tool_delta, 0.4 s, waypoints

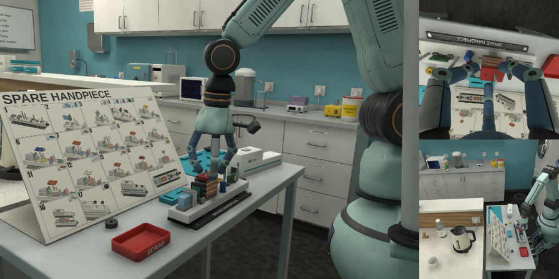R 14 231 719, -4 100 2, -83 -2 -56, 39, tips 0 -27 146, 23 12 146, -26 14 147. Base. Camera 327, 1 22 98, 100 -4 0

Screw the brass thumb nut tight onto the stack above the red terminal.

R481483467501501484493t500501501i498500499m505499499
